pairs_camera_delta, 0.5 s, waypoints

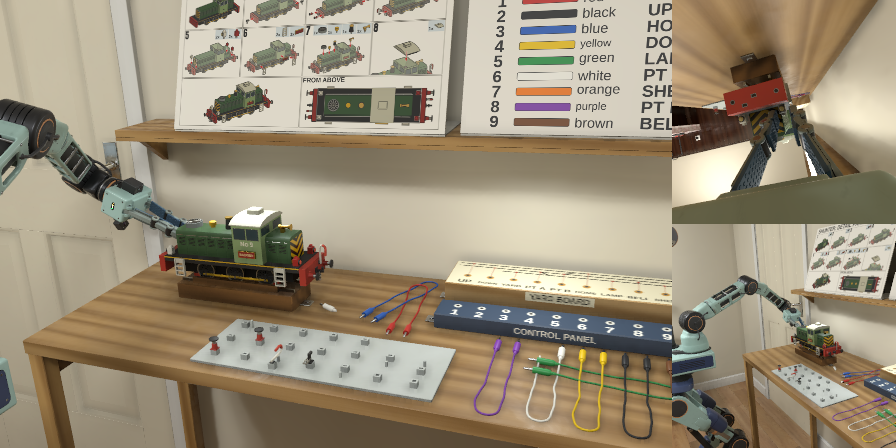R -338 16 1498, 87 45 -21, 37 -30 88, 21. Base. Camera 1376, -5 -95 -31

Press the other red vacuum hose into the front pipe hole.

position x=-29 y=-7 z=-28 rotation rx=+3.3 ry=+5.9 rz=+0.4 | base forward=+0 left=+0 turn_left=+0.0
